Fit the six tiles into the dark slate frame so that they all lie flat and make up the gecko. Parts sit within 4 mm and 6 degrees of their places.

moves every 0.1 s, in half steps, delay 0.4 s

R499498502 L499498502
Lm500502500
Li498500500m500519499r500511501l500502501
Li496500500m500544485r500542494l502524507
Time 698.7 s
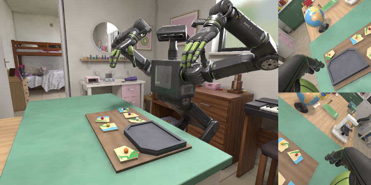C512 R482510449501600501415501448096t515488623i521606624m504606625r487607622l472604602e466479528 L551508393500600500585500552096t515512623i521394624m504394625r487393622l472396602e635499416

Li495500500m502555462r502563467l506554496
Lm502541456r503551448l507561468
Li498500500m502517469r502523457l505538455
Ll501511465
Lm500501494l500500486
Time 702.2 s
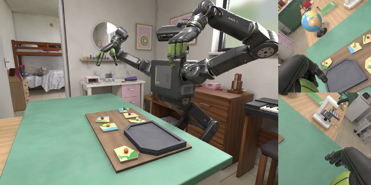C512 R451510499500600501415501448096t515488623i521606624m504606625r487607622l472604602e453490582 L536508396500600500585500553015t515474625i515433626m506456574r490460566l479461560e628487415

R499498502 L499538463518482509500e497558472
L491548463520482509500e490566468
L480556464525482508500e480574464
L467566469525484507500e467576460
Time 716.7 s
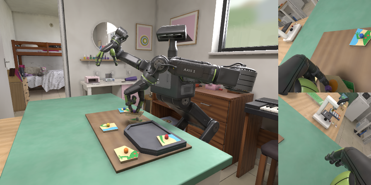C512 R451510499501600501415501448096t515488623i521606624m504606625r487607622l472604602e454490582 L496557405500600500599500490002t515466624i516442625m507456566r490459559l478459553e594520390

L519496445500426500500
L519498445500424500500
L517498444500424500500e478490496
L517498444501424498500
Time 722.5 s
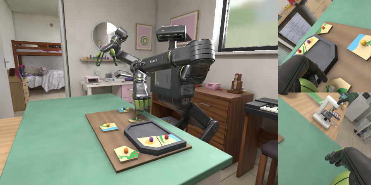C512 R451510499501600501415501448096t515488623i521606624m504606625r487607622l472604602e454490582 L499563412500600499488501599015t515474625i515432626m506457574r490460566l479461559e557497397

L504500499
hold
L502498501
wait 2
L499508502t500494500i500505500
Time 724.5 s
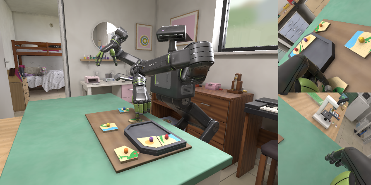C512 R451510499501600501415501448096t515488623i521606624m504606625r487607622l472604602e454490582 L499567412500600500488500599001t515465625i516441626m506456571r490460563l478461557e557499396

L500468469499554502500e572496486
L499478463499564502500m500500498r500499499l500500499
L500488461500570500500
L498494460500574500500
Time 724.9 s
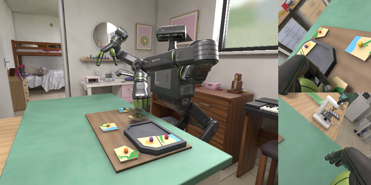C512 R451510499501600501415501448096t515488623i521606624m504606625r487607622l472604602e454490582 L499560409501600500505500600001t515465625i516441626m506456568r490459560l478459554e564497395

L498496460499574502500
L500498459499574502500e577534499
L500498459499574502500
L498498460499574502500
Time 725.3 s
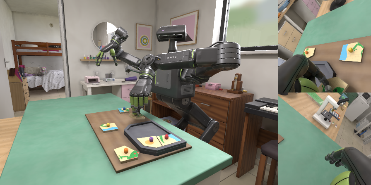C512 R451510499501600501415501448096t515488623i521606624m504606625r487607622l472604602e454490582 L498557401501600500554500584002t515465625i516441626m506456566r490458559l478459554e582502391

L497504462500574500500
L497510464499568502500
L497516472499548502500
L500518485499528502500
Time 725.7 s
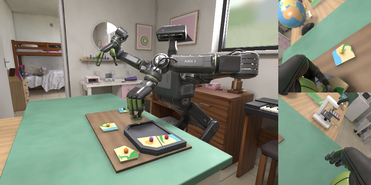C512 R451510499501600501415501448096t515488623i521606624m504606625r487607622l472604602e454490582 L498557391500600500591500542002t515465625i516441626m506456566r490458559l478459554e596509391

L501510496499514502500
hold
hold
hold
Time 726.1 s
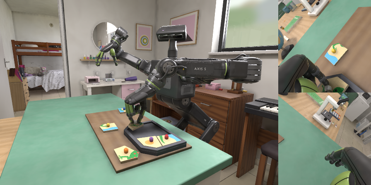C512 R451510499501600501415501448096t515488623i521606624m504606625r487607622l472604602e454490582 L497561385500600500600500506002t515465625i516441626m506456566r490458559l478459554e597512391

hold
hold
L499496504
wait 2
L501498502
hold
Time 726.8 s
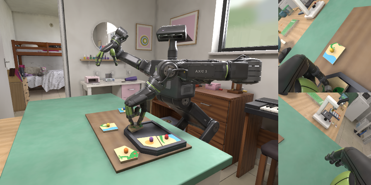C512 R451510499501600501415501448096t515488623i521606624m504606625r487607622l472604602e454490582 L497561385499600499600501504002t515465625i516441626m506456566r490458559l478459554e597512391

hold
L502498501
L502502501
L502508501
L499510502
L499506504
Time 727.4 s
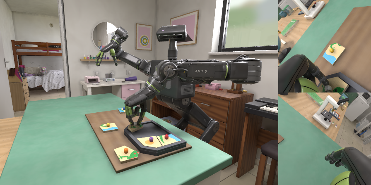C512 R451510499501600501415501448096t515488623i521606624m504606625r487607622l472604602e454490582 L497561385499600499600501504002t515465625i516441626m506456566r490458559l478459554e597513391

L497502503
L495500503
hold
L499498502
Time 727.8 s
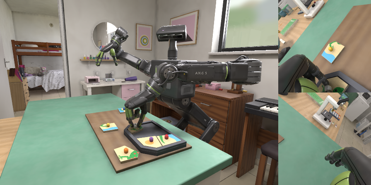C512 R451510499501600501415501448096t515488623i521606624m504606625r487607622l472604602e454490582 L497564385499600500600501504002t515465625i516441626m506456566r490458559l478459554e597513391

L499498502
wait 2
Lt500496499i500503499
L501496502t500499500i500499500
Lt500502500i500498500
Lt500504500i499496500
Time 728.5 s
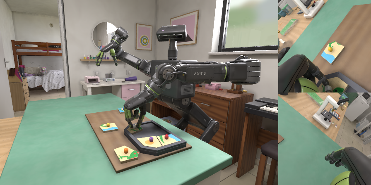C512 R451510499501600501415501448096t515488623i521606624m504606625r487607622l472604602e454490582 L497564385499600499600501504003t515466625i516440626m506456566r490458559l478459554e596513391

L501494502t500509500i499491500m500500502r500500502l500500501
L501488502r500502503l500500502
L501480504500504500500t500505500i500495500m500500502r500502503l500500503
L499472512500508500500m500500502r500501503l500500502e496486501
L492470539498522499500m500500502l500500502
L485474566498538499500m500500502r500500502
L479484588500552500500t500499500m500500502r500500502l500500501
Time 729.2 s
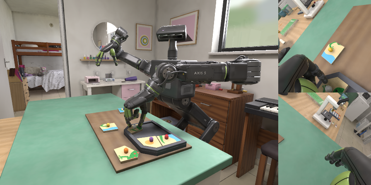C512 R451510499501600501415501448096t515488623i521606624m504606625r487607622l472604602e454490582 L497563385499600499600501503015t515474625i515432626m506456568r490460562l478459555e596513391

L476494601500562500500m500500502r500500502l501501502
L477498606501564498500m500500502e441486497
L477498606501564498500m500500502e434486499
L477496606500564500500m500500502e427490502
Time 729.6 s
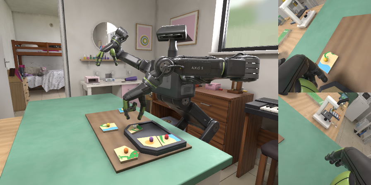C512 R451510499501600501415501448096t515488623i521606624m504606625r487607622l472604602e454490582 L494557395499600499598500482016t515475625i515432626m507456570r490460564l478459557e592510391

L477498606502564501500m500500502e420498504
L477498606502564501500e413496510
L477502604500564500500e407498517
L480512592500556500500e412504520
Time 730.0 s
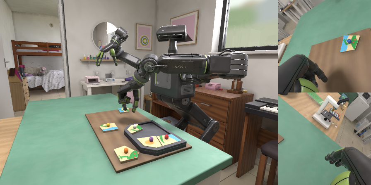C512 R451511499501600501415501448096t515488623i521606624m504606625r487607622l472604602e454490582 L489557418500600499578499437015t515474625i515432626m507456572r490460566l479460559e577507390

L482522576500546500500
L490524547500530500500
L496522524502514501500
L500512506
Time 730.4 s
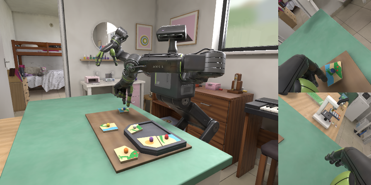C512 R451511499501600501415501448096t515488623i521606624m504606625r487607622l472604602e454490582 L483558441500600499540499408015t515474625i515432626m507456574r490460566l479460559e558507394

L502502501500500500500
hold
L502498501
hold
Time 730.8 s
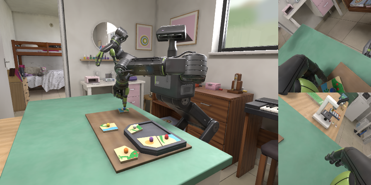C512 R451511499501600501415501448096t515488623i521606624m504606625r487607622l472604602e454490582 L481563450500600499521499402015t515474625i515432626m507456574r490460566l479460559e551510396

hold
L502498499
hold
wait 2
L501512498t500493500i500506500
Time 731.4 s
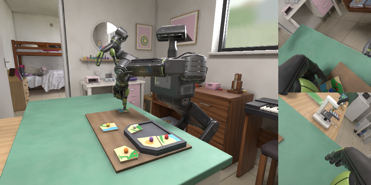C512 R451510499501600501415501448096t515488623i521606624m504606625r487607622l472604602e454490582 L481563450500600499521499402015t515474625i515432626m507456574r490460566l479460559e551510396

L499522498
L501518498i500507500
L500510500t500494500i501507500
Lt500494500i501507500
L502500501t500494500i501507500
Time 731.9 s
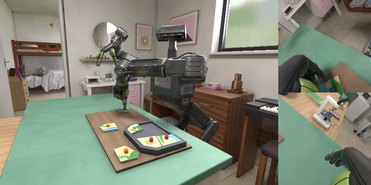C512 R451510499501600501415501448096t515488623i521606624m504606625r487607622l472604602e454490582 L481565449500600499521499402010t515471625i515434626m507456574r490460566l479460559e551511396

Lt500496498i500504498
Lt500492497i501508497m500500498r500499498l500500499
Lm500500497r500500497l500500497
Lm500500497r500500497
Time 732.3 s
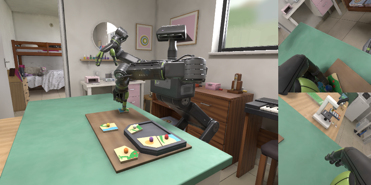C512 R451510499501600501415501448096t515488623i521606624m504606625r487607622l472604602e454490582 L480567449500600499521499402002t515466626i516441627m507456574r490460566l479460559e550512395

L502498501t501493498m500500497r500500497
L504486499500498500500m500500497r500500497l501499498
L505472497500494500500
L507458489500486500500m500500497r500499498l500499498e522476495
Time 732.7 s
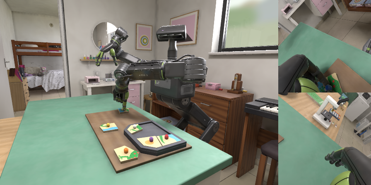C512 R451510499501600501415501448096t515488623i521606624m504606625r487607622l472604602e454490582 L480567449500600499521499402001t515465625i516442626m507456572r490460564l479460557e550512395

L513452481500474500500e539468492
L521462468500454500500e564470486
L526476457500438500500
L528488449500432500500
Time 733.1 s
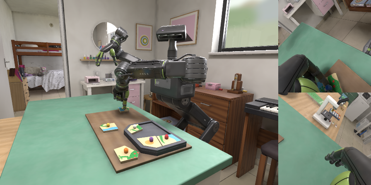C512 R451511499501600501415501448096t515488623i521606624m504606625r487607622l472604602e454490582 L481563448500600500525499403002t515465625i516442626m507456569r490460561l479460555e553509395

L531496446500428500500
L531500446500424500500
L531498446500424500500e576488501
L529498445500424500500
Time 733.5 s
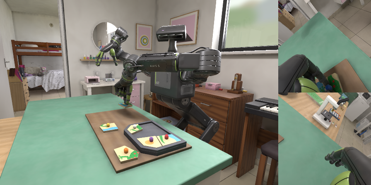C512 R451510499501600501415501448096t515488623i521606624m504606625r487607622l472604602e454490582 L485557440500600500559500419002t515465625i516442626m507456567r490459560l478459554e569504392

L528498447498426499500
L530498448498424499500
L531498446500424500500
L529498445500424500500
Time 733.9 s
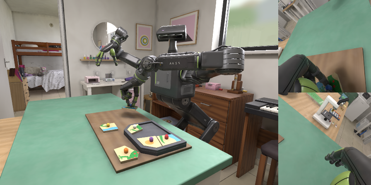C512 R451510499501600501415501448096t515488623i521606624m504606625r487607622l472604602e454490582 L492557428500600500593500464002t515465625i516442626m507456567r490459560l478459554e586503391

L529498445500424500500e512498503
L531498446499424498500e501490502
L530498448499426498500e496488501
L528498447498426499500e487488501
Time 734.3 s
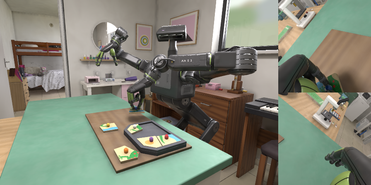C512 R451510499501600501415501448096t515488623i521606624m504606625r487607622l472604602e454490582 L499557416500600500598500520002t515465625i516442626m507456567r490459560l478459554e595505392

L529498445499424498500e480486499
L531496446501424498500e473484501
L530496448501424498500
L530498448499424498500
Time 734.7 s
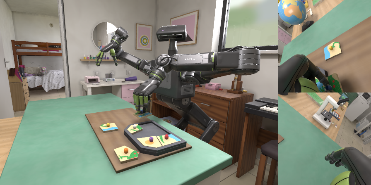C512 R451510499501600501415501448096t515488623i521606624m504606625r487607622l472604602e454490582 L505557404499600500572501570002t515465625i516442626m507456567r490459560l478459554e595503392

L528500447499424498500
L528504449501426498500
L527510453501434496500e469492500
L519516468501454496500
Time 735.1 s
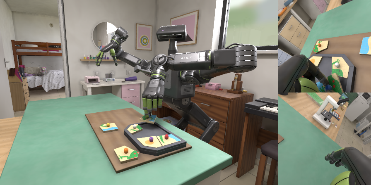C512 R451510499501600501415501448096t515488623i521606624m504606625r487607622l472604602e454490582 L511557391499600500522500598002t515465625i516442626m507456567r490459560l478459554e590501392

L510518484499474498500
L505512495498488499500
hold
hold
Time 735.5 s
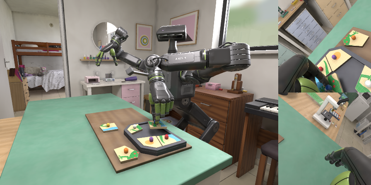C512 R451510499501600501415501448096t515488623i521606624m504606625r487607622l472604602e454490582 L517559380500600500470500595002t515465625i516442626m507456567r490459560l478459554e584500392

hold
hold
L499496504
hold
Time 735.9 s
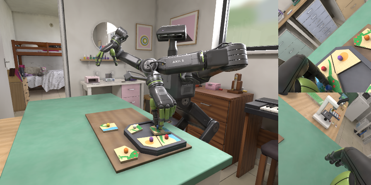C512 R451510499501600501415501448096t515488623i521606624m504606625r487607622l472604602e454490582 L518561379501600499463501593002t515465625i516442626m507456567r490459560l478459554e583501392

L501496504
hold
hold
hold
L502498501
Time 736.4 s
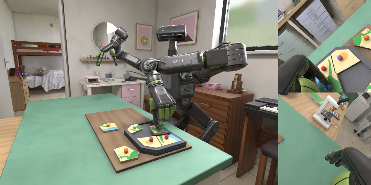C512 R451510499501600501415501448096t515488623i521606624m504606625r487607622l472604602e454490582 L518561379501600499463501593002t515465625i516442626m507456567r490459560l478459554e583500392

L502500501
L499506502
L499510502
L502508501
L504506499
L507502498
L507500498
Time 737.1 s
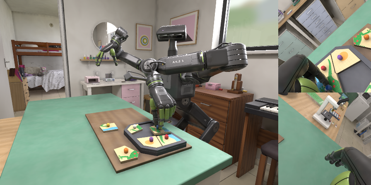C512 R451510499501600501415501448096t515488623i521606624m504606625r487607622l472604602e454490582 L518562379501600499463501593002t515465625i516442626m507456567r490459560l478459554e583501392

hold
hold
L501498502t500495498i501505498r500499499
Lt500498500i500502500r500500499
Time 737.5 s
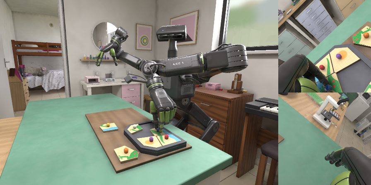C512 R451510499501600501415501448096t515488623i521606624m504606625r487607622l472604602e454490582 L519564378501600499463501593002t515465625i516442626m507456567r490459560l478459554e584502392

Lt500501500i500499500r500501500
L499496502t500503500i499497500r500501501
L499494502t500505500i499495500
L499488502t500509499i499490499m500500502r500500502l500501502
L500480500500504500500t500506499i500492499r500500504l501502503
L495474497500512500500t500503500i500496500r500500504
L485472486500530500500i500499500m499500502l501501503
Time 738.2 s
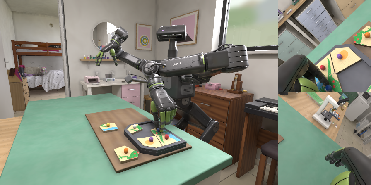C512 R451510499501600501415501448096t515488623i521606624m504606625r487607622l472604602e454490582 L519564378501600499463501593005t515468625i515440626m507456567r490460560l478459554e584502392

L476474475500548500500r500500502l500500502e526498503
L469484467500560500500m500500502r500500502e531504502
L466492464499566502500m500500502l500500501e533514500
L466498464499568502500i500501500m500500502l500500501
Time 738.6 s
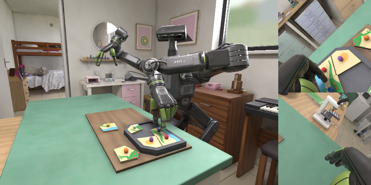C512 R451510499501600501415501448096t515488623i521606624m504606625r487607622l472604602e454490582 L518560377501600499470501595016t515474624i515431626m507456569r491460564l479461557e586501392

L465498466499568502500m500500502
L465496466499568502500m500500502
L463496466499566502500m500500502
L463498466499568502500m500500502
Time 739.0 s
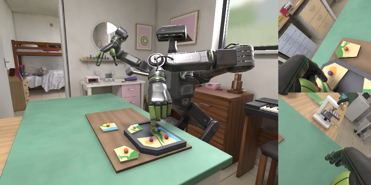C512 R451510499501600501415501448096t515488623i521606624m504606625r487607622l472604602e454490582 L511557370501600500516500599016t515474625i515431625m506456571r491460566l479461559e592503392

L463500466502568501500e488504497
L466500464502568501500e474496497
L463502466499568502500
L465510468499562504500
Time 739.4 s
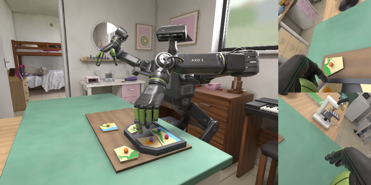C512 R451510499501600501415501448096t515488623i521606624m504606625r487607622l472604602e454490582 L503557362501600500562500578015t515474625i515432625m506457573r491460566l479461559e594507392

L468518471499556504500
L480522482499540502500
L490520491499522502500
L497510497498510501500
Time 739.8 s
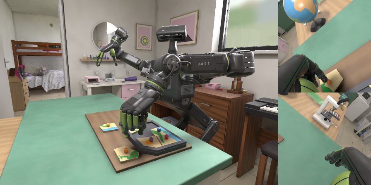C512 R451510499501600501415501448096t515488623i521606624m504606625r487607622l472604602e454490582 L495558353502600500593499537015t515474625i515432625m506457574r491460566l479461559e585508390

hold
L501496504
hold
L501500502t500493500i500505500
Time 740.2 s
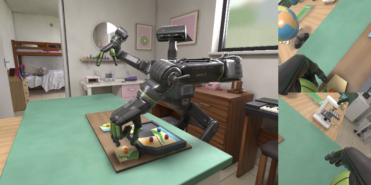C512 R451510499501600501415501448096t515488623i521606624m504606625r487607622l472604602e454490582 L491563349501600500599499513015t515474625i515432625m506457574r491460566l479461559e579511390

L504510501
L506518502i500505500
L503516503t500494500i500505500
L501508502t500495500i500505500
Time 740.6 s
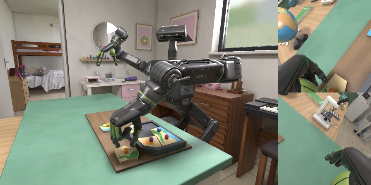C512 R451510499501600501415501448096t515488623i521606624m504606625r487607622l472604602e454490582 L491563349501600499599500512015t515474625i515432625m506457574r491460566l479461559e579511390

Lt500494500i501505500
Lt500498499i500502499
Lt500494498i501505498m500500499r500500499l500500499
Lt501493497i501506498m500500497r500500497l500500497
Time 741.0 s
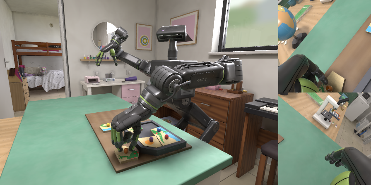C512 R451510499501600501415501448096t515488623i521606624m504606625r487607622l472604602e454490582 L492567349501600499599499512004t515466625i515439626m506457574r491460566l479461559e579513389

Ll501500497
Lm500500497r500500497
L501494502t500494498i501506498m500500497r499500497l501499498
L501484502500498500500m500500497
L502472507500494500500
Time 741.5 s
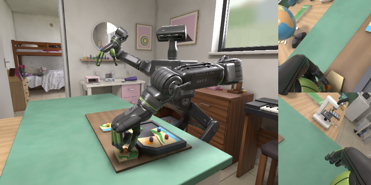C512 R451510499501600501415501448096t515488623i521606624m504606625r487607622l472604602e454490582 L492567349501600499599499512001t515464624i516440625m506456572r491460564l479461557e579513389

L505462514500486500500m500500497r500499498l500499499
L510456519500474500500e528470505
L514462526500460500500
L518472536501448498500
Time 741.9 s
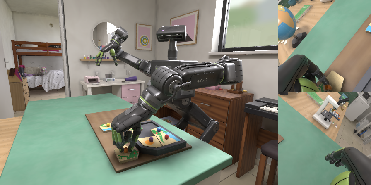C512 R451510499501600501415501448096t515488623i521606624m504606625r487607622l472604602e454490582 L492565349501600499599500514001t515464624i516441625m507456569r490460561l479460555e580512390

L520486542501438498500
L522494543501432498500e522494504
L522496543500432500500
L522496543500430500500
